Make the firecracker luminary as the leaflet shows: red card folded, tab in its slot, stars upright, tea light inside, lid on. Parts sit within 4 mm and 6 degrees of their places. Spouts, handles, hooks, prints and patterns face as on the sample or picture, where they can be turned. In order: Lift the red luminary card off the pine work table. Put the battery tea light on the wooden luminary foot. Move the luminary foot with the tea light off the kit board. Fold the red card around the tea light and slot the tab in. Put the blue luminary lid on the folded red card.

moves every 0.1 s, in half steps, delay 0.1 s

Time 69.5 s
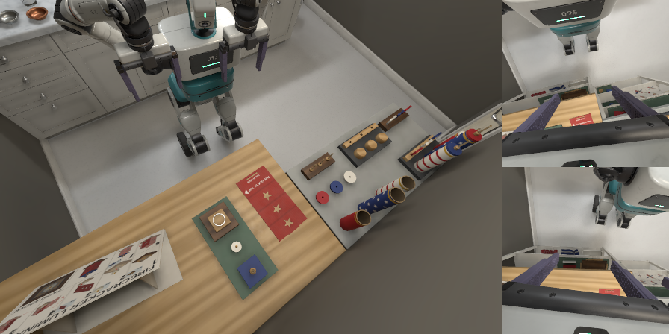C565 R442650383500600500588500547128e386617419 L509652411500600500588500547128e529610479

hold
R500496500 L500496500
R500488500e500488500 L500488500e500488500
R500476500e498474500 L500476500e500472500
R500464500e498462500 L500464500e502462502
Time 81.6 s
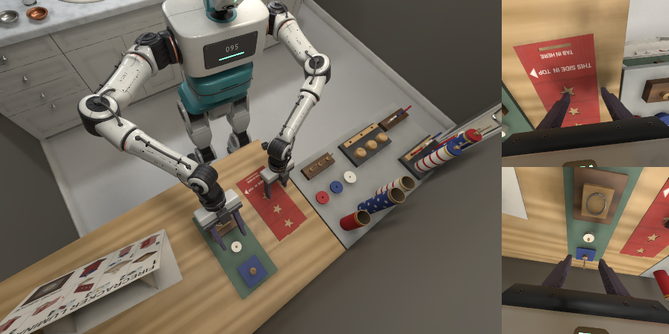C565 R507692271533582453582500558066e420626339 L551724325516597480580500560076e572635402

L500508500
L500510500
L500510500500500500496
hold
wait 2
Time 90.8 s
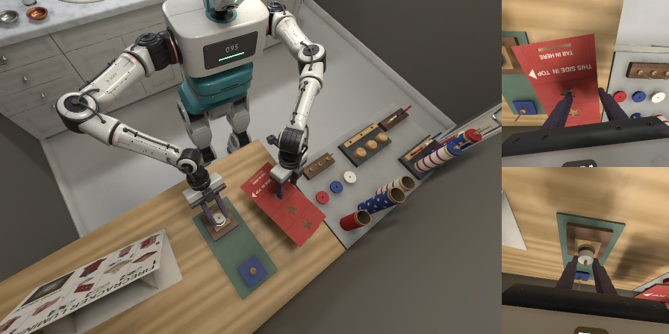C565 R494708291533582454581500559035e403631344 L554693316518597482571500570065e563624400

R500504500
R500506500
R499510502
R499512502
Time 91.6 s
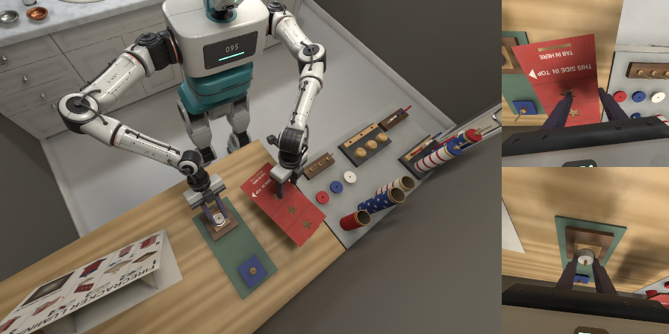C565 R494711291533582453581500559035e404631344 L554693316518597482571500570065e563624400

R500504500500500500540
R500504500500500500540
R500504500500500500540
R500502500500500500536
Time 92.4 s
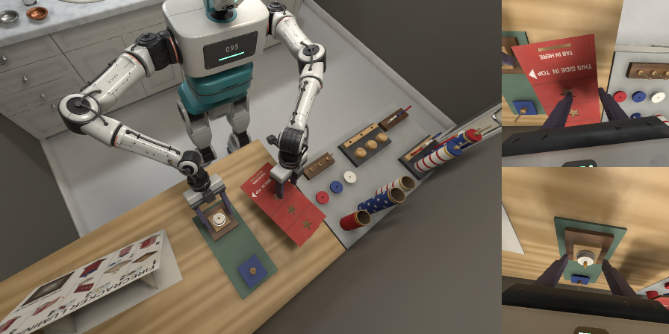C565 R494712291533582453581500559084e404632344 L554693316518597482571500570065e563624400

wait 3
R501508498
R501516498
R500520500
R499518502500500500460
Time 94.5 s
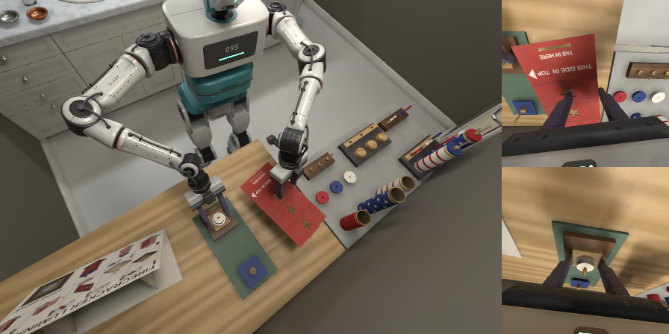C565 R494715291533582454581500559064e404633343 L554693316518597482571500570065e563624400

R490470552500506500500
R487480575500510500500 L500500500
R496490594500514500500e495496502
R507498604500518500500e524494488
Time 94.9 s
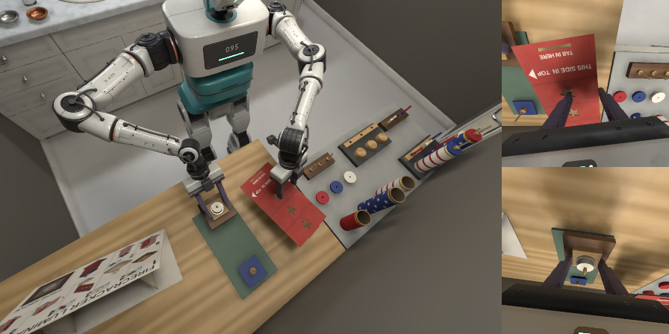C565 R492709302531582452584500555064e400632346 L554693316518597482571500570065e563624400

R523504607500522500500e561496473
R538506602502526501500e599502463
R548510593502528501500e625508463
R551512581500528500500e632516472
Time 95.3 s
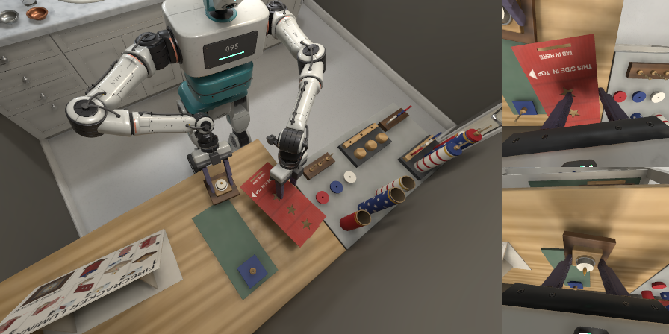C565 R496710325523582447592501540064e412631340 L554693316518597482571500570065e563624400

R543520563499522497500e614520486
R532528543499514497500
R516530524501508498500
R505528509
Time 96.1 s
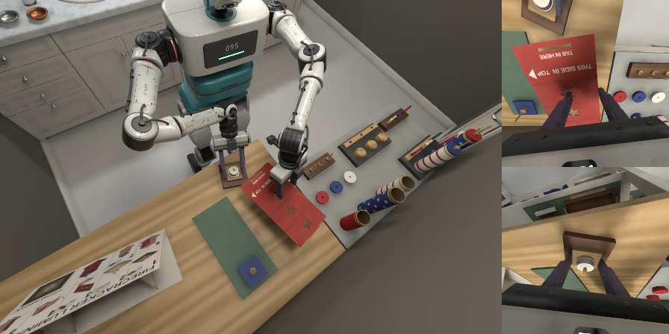C565 R506718340513582444597500523065e439639337 L554693316518597482571500570065e563623400

hold
hold
hold
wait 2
R499492502
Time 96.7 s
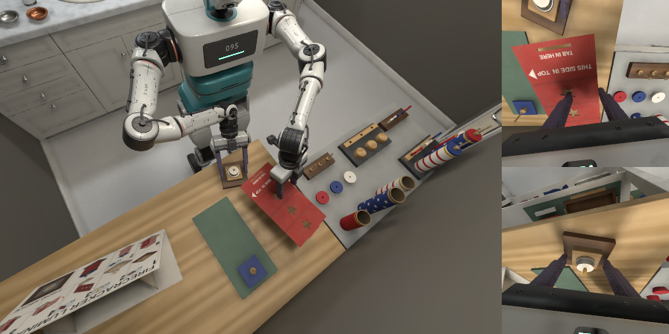C565 R506718340513582444597500523089e439639337 L554693316518597482571500570065e563624400

R498480504
R498460506
R497442507501496498500e486464503
R498430504505490493500e454454503 Le496500498
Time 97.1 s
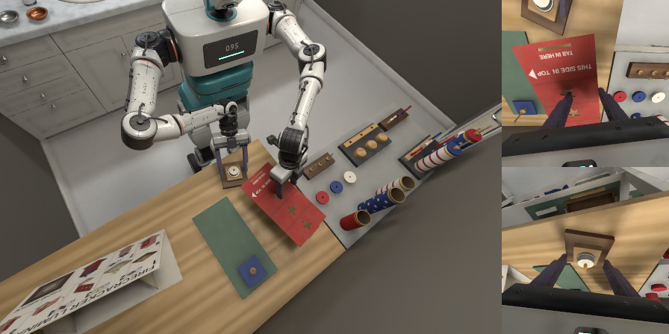C565 R506712341514582444597500523089e437634337 L554693316518597482571500570065e563624400

R498426495510486487500e413458506
R497430481515478478500
R495436474520468472500
R495434470522464468500 L495500507
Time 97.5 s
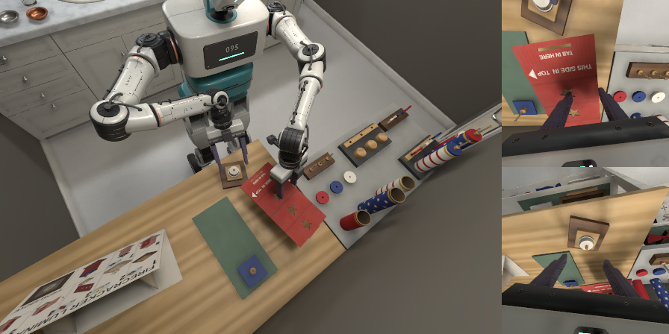C565 R505697339531584455592485536089e411629341 L554693316518597481571500570065e563624400

R496432468523462466460 L489500517497498501500
R497430466521462463460 L479498535491496505500
R497428466520462463460 L468498552485494509500e567458538
R495430470520464463460 L461498558479492513500
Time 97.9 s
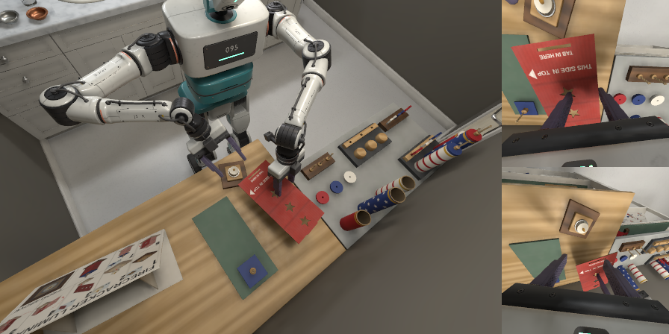C565 R504684333559578479574459553086e390632352 L551693320517596479570504571065e569621403

R494434472519466465468 L459498559473490519500
R495442476515470469500 L461498547467488523500
R496452483512476475500 L469496533463486528500
R497470490507486483500 L475494520464486531500
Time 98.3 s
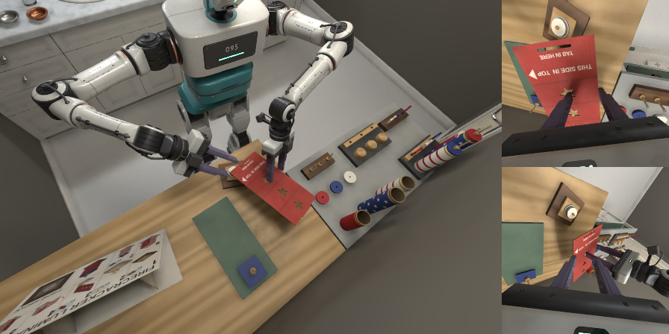C565 R503669326579561506546435560035e383636357 L543692331508591459562528573065e585613415

R499486497503492493500 L479492509465486533500
R500496500 L485494505468488530500e546526536
L488494502472492527500e541534532
L491496501481494520500e528534520
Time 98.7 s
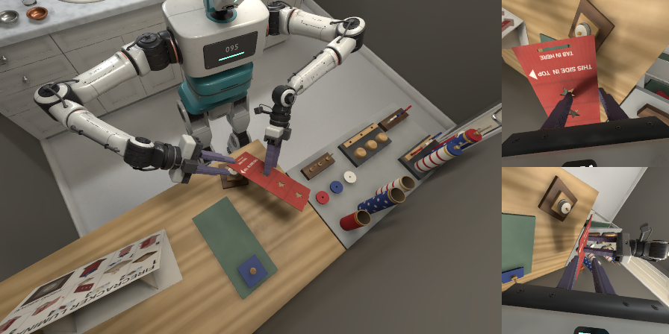C565 R502665325583554514536429561032e384636356 L538690334492575434543562565065e599618426

L496496500488496513500e520526515
L498498499493498506500
hold
L500500500
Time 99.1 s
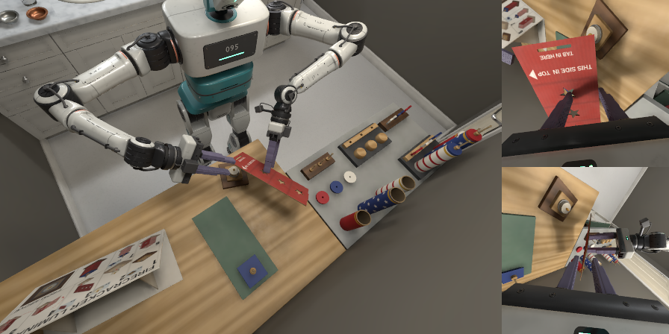C565 R502665325583554514536429561032e384636356 L537690334488568428535571561065e601622428

hold
R500500500501500498497
R504502500
R511506500500500500500
R524512504
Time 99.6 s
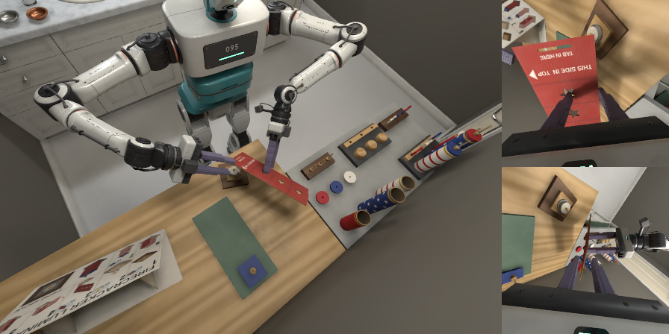C565 R503665325583554514536429561029e384636356 L537690334488568428536571561065e601622428

R534520506
R543526507
R547530506e531498478
R543526507
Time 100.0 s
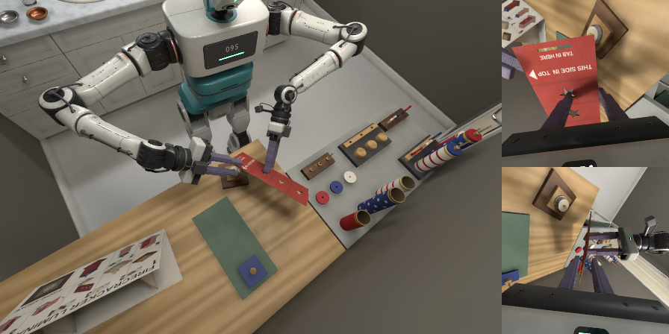C565 R511670326583554514536429561029e390637351 L537690334488568428536571561065e601622428

R533520505
R518514503
R509506499
R504502500
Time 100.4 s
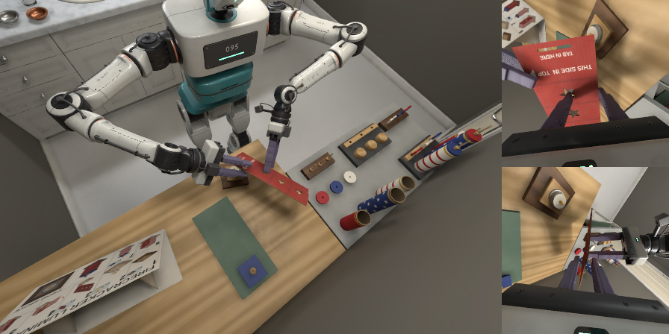C565 R517674327583554514536429561029e393637349 L537690334488568428536571561065e601622428

hold
hold
R498500499499500502471
R500500500
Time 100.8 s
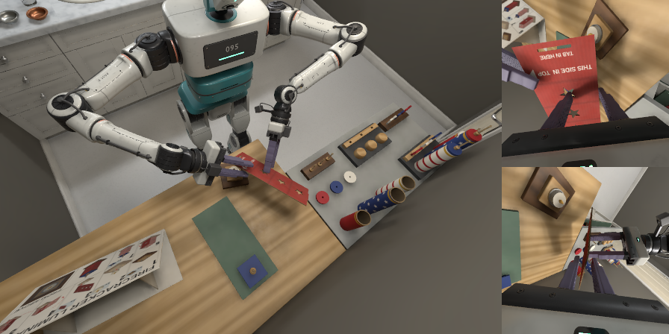C565 R517674327583554514536429561029e393637349 L537690334488568428536571561065e601622428

hold
hold
hold
hold
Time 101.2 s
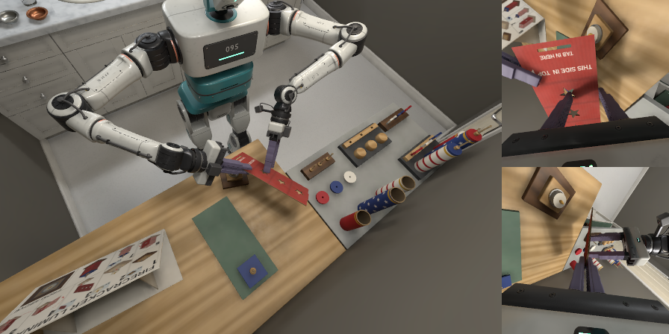C565 R517674327583555514537430561002e393637349 L537690334488568428536571561065e601622428

L500500500500500500505
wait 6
L500500500500500500510
L500500500500500500507
hold
hold
hold
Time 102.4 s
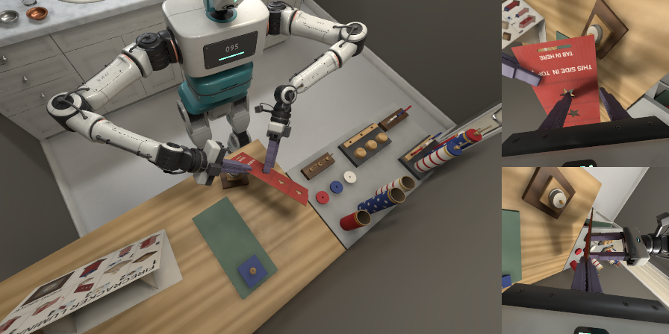C565 R517674327583555514537430561002e393637349 L537690334488568428536571561072e601622428

hold
L499498502
L500496504
R500500500498500499500 L502488512501502498500
R500500500496498498500 L503474525500506494500
R498498504491492501500 L504456538500514485500e504450532
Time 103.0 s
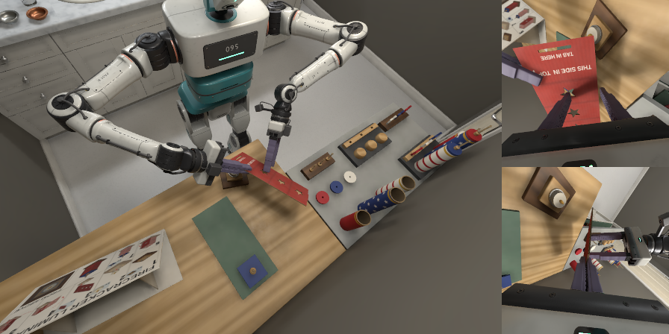C565 R518674327583555514536430561002e393637349 L537689336488568428536571561071e602621429

R497498507481482503500 L501442550503528471500
R495496511467470506500 L498436551507544457500
R494496515454458507500 L498440542507556447500
R491496516447452508500e517482490 L500450530507564440500e488460519
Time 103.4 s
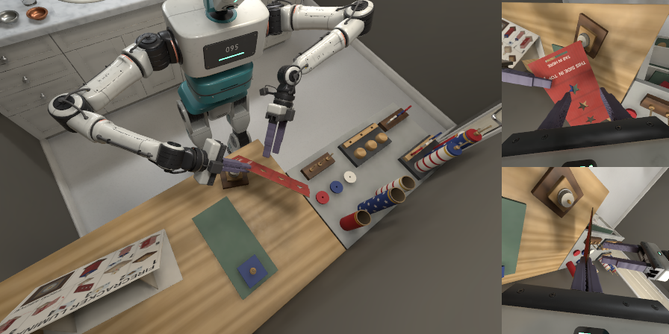C565 R517674328579559516528441575002e395637348 L538677345488572432562559552071e601607437

R491496518442448509500e519478491 L501462518507568440500e479456513
R491500516444448510500e516484492 L505472509508572443500
R492506514451454508500e514490493 L506478502508574443500
R494518510463466506500e510494496 L508486497509576445500
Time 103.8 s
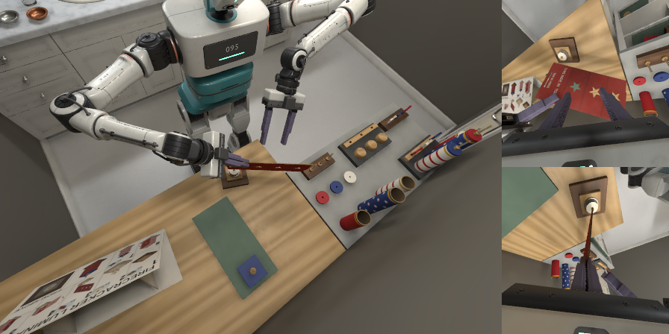C565 R515673332567572517493484598002e399633345 L538667350490581443599516505071e597596440

R496532505474478505500e503502499 L507492492510578450500
R498540504487488501500e503508499 L508494490511580453500
R499540502 L510496487510580454500
R500534500 L511500485509582456540
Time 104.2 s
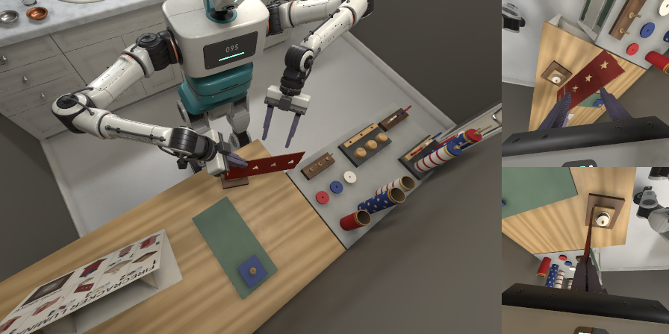C565 R514679334563577514478500598002e400633345 L540665349491588454588485455071e595597436

R500520500500500500500 L511502485510584461540
R500510500 L511502483511584463540e482516465
L512504481510586465540e477514462
L511506479511586468521e477518460
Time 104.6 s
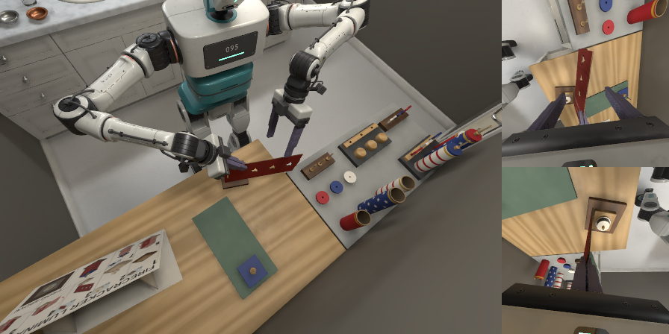C565 R514684334563577514478500598002e400635345 L542665345494594468529471409111e590602426

L512506477511586472500e474520459
L514508477512588475500e471520460
L512508477512590477500e467522460
L512506477512590481500e463522459
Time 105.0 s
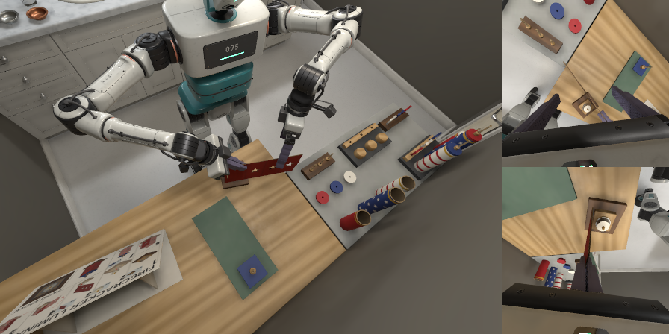C565 R514684334563577514478500598002e400635345 L545667341496598479470479407128e586606419

L512508477513590484500e458522459
L511508479514586486500e453520461
L510506480513576490500e454518466
L509504484509562493500
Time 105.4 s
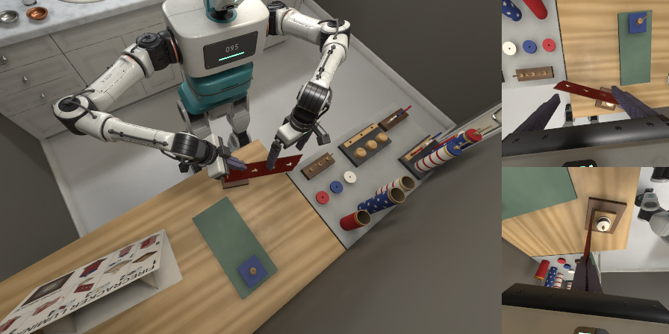C565 R514684334563577514478500598002e400635345 L547668336498600492416494446128e576611410

L507502488506542496500
L505502493503522497500
L503500497501508498500
hold
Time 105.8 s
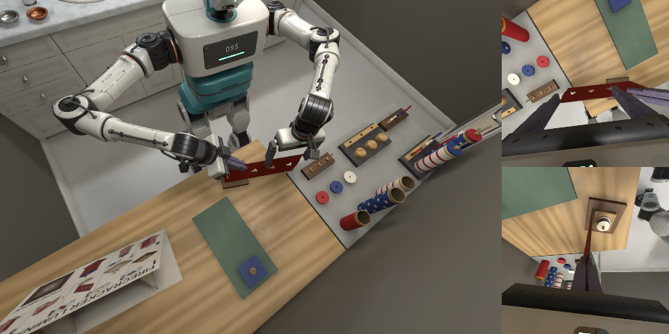C565 R514684334563577514478500598002e400635345 L549669333500600499403500477128e569614405

L500500500498500499500
hold
hold
R500502500 L500512500
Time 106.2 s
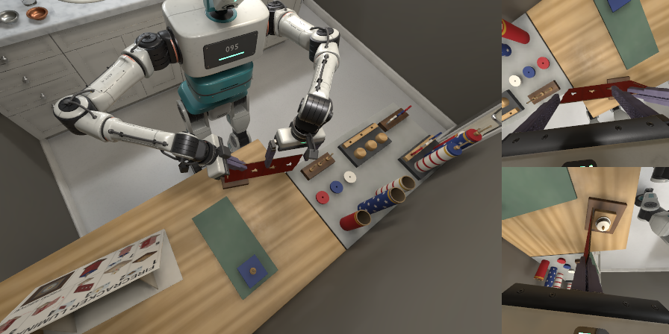C565 R514684334563577514478500598002e400635345 L549669333500600498403500478128e570614406

R500508500 L498528499502500501500
R500514500 L498556499506500502500
R498518499502500501500 L496582500508500501500
R497518501 L494602500508500501500e495548485
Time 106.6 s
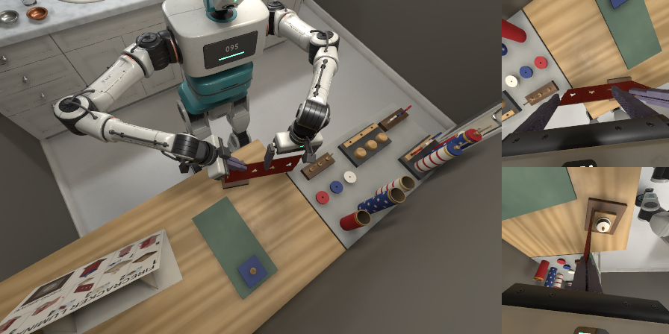C565 R514686334563577514478500598002e400636345 L548678333499600501403500478128e570620404

R498516504 L493612501508500501500e493552486
R498512504 L493610508510500502500e492556488
R498506504 L493602517510496502500
L491580533511486505500
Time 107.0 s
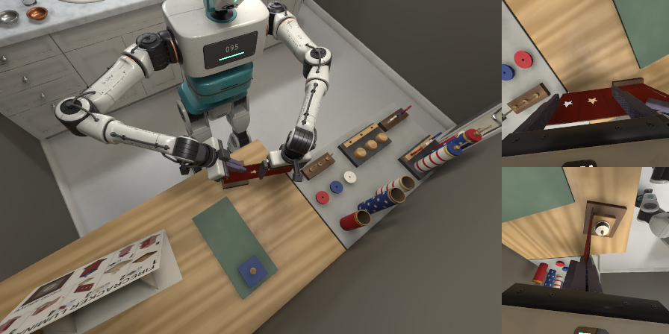C565 R514689334562577515478499598002e399636345 L547699334499600507403500478128e569629401

L487560547511474505500
L483534558511454505500
R502498501501500498500 L477516566508436506500e564496533
L468504567507426505500e568484541
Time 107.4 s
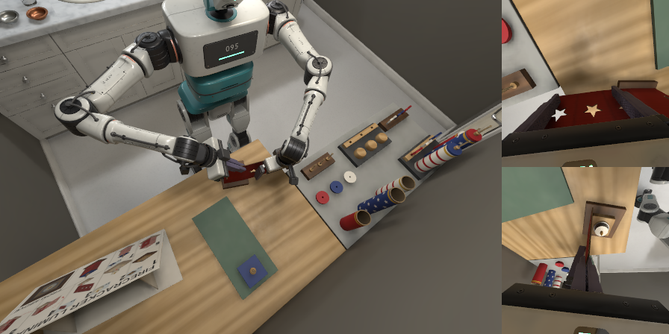C565 R513690334562577515478499597002e399636345 L544713343493599515409500458128e575636403

R501500498500502500500 L460498566507420505500e559482540
L450498557508420507500e549484538
L445500551507420509500
L439498542504420510500
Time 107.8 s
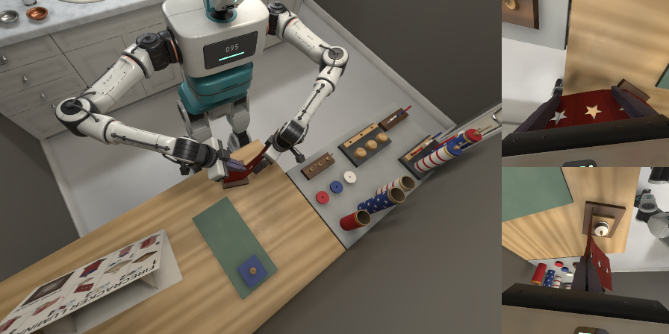C565 R513690335562577516477498597002e400637345 L534714358479597510454499411128e590632414

L434498534503420510500
L433498522502420512500e512482513
L433498511501422513500e500476504
L438500503499424513500e489472495
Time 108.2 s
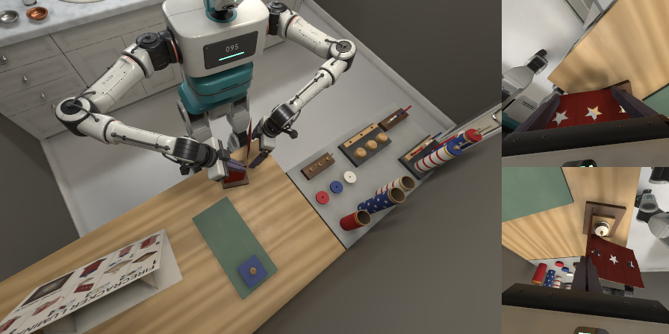C565 R514690334562577516478498597002e399637345 L522713365471596497506499400128e594629417

L441500495497426512500e477470486
L447498487495428511500e469470481
L451498482494432510500e470494477
L458498476492430510500e470516473
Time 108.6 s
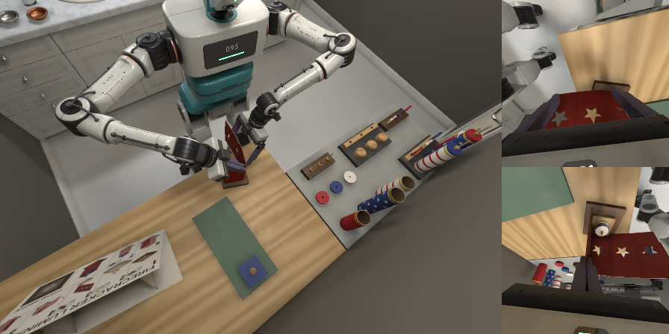C565 R513690334562577516477499597002e399637345 L509713364470593478558499418128e589623415

L465498470489428511500
L469498464485428509500
L476498458484428508500
L486498455482432506500
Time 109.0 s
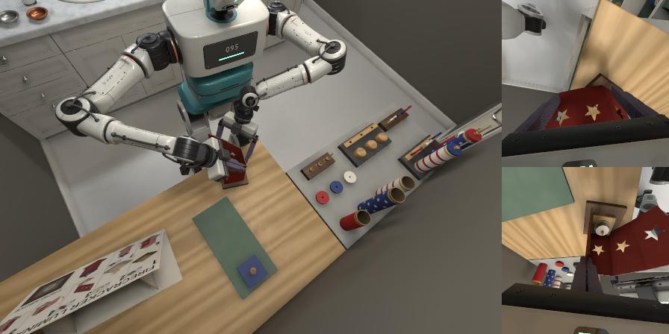C565 R514690334562577515477499597002e399637345 L501713358481588457591499458128e580626408

L493498454483438504500e432520466
L500496457481450503500
L507498462482462501494
L512498466485476500500
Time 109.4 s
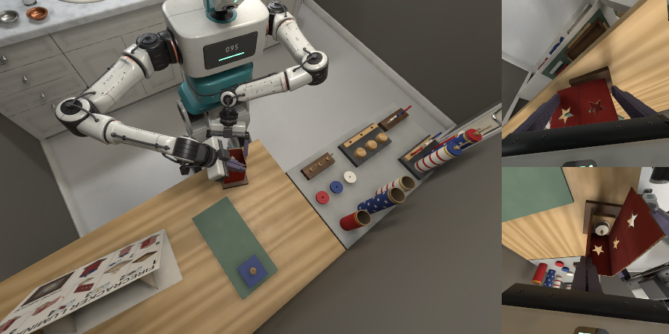C565 R513690334563576515478499597002e399637345 L499712347504580441600500506128e565632400

L517498470486486498484
L519500475488490497500
L519498480490490498471
R498502504504500500500 L519500486492490499500
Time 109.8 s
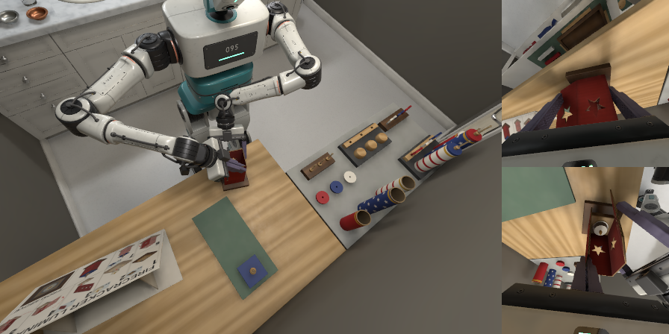C565 R514689334563577514477500597002e399637345 L502712342511575434599500517104e563634399

R501500507504496500500 L507498492494490500500
R503500508504494500500 L503498497496490498500
R502502505504496500500 L503498499498490499500
R500502504504494500500 L504498500
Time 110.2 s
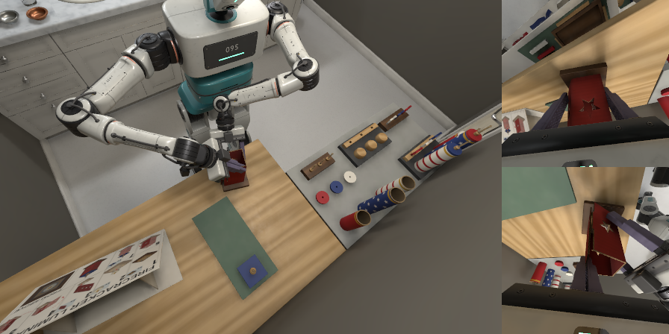C565 R514689334562577517474500597002e400637345 L504712341517572433597500524086e561635398

R501502503504490500500 L504498502500496500500
R499502502502488501500
R498502499502486501500 L503500499
R498502499502488501500
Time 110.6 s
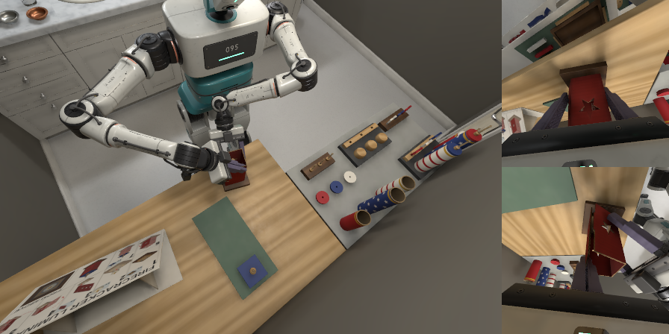C565 R514689334561576522466499594002e402638344 L504712342519572433596500527085e561636398

R499502502 L503500499500500500486
R499502502501498503500
hold
R501502503502498501500 L498500499
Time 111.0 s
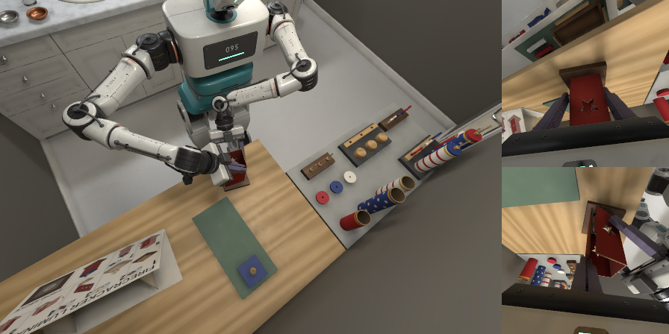C565 R514689333559577525462499593002e404638343 L505712341519572433596500527073e561636398

Le498494499
L497500501500500500497
R500500504501500498500
R501502503
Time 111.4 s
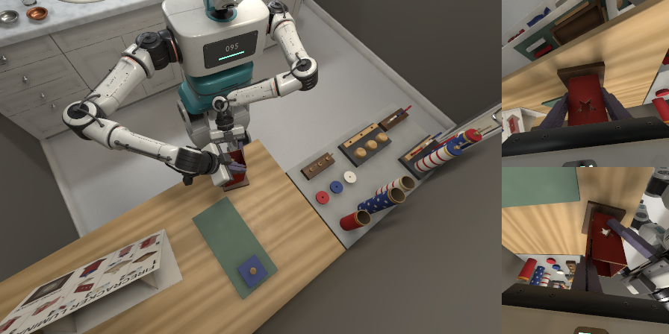C565 R514689334559577525461499592002e404638343 L505712342519572433596500528073e560635398

L498500499
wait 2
R501500503503502499500
R501500503503506499500
R501500503503508499500
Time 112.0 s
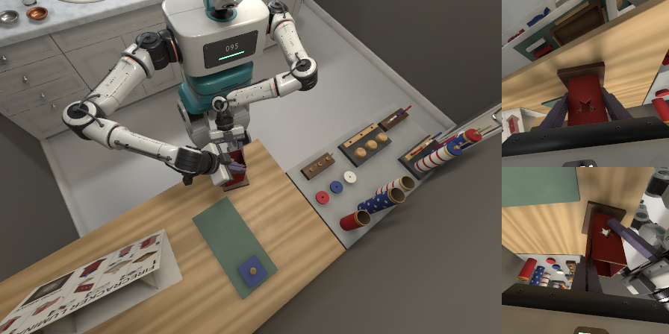C565 R514690334559577525462499593002e403638343 L505712342519572434596500528073e560635398

R500500504503512499500 L499500497
R501500503503516499500 L500500496
R500500504503516499500 L502500494
R502500505503516499500 L506500492
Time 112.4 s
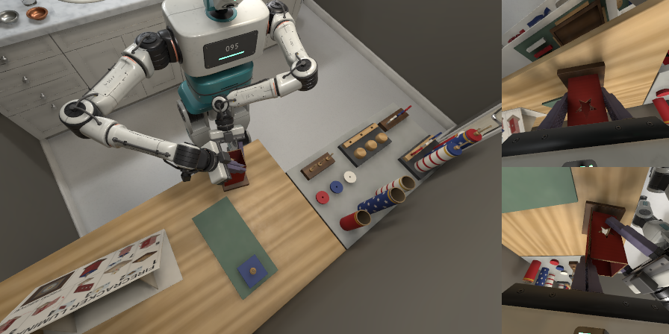C565 R513689334561577520470499595002e401637345 L505712341519572433596500527073e561635398

R501500507503514499500 L506500490
R501502507 L506500492
R501506507504504502500 L504502495498500499500
R503506508504500502500 L503502497
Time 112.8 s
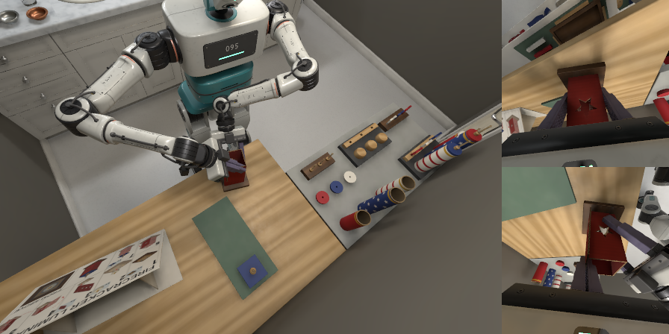C565 R513689334563577515477501597002e399637345 L505712341518572433596500527073e562635398

R503506510502496501500 L500504500500500500523
R501508509
hold
hold
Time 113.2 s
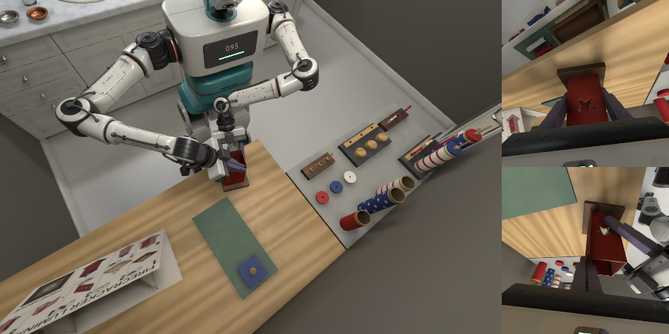C565 R514690334562577515475502597002e400637345 L505713341518572433596500527073e562635398

L500504500501500498500
hold
hold
hold
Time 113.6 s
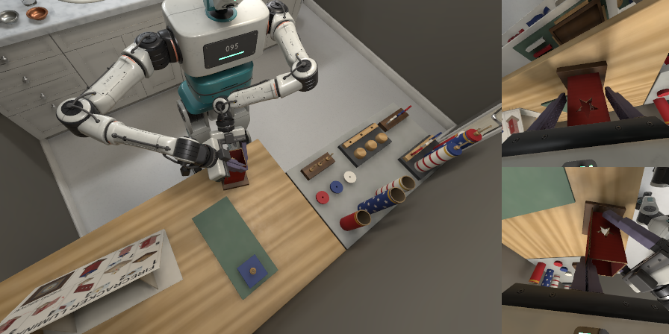C565 R514690335562577516475500597002e400637345 L505713341519572433596500527096e561636398

hold
R501504503500500500516
hold
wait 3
R501500498500500500500
